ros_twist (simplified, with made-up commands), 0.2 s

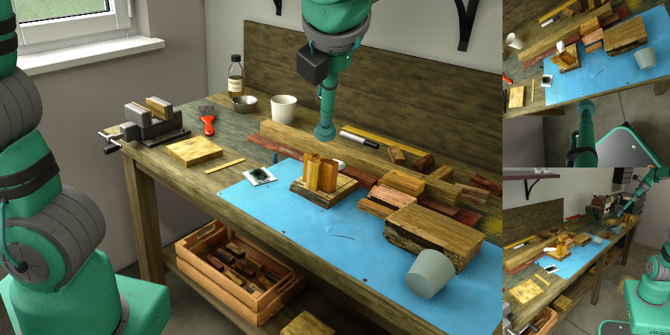R 261 -353 1151, 55 6 -83, -45 -82 -36, 40. Camera -345 -423 1429, 83 25 -49, 29 -96 1

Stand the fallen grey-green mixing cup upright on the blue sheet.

twist: {linear: {x: 0.027, y: -0.071, z: -0.101}, angular: {x: -0.03, y: 0.20, z: -0.16}}
gripper: {position: 0.040}
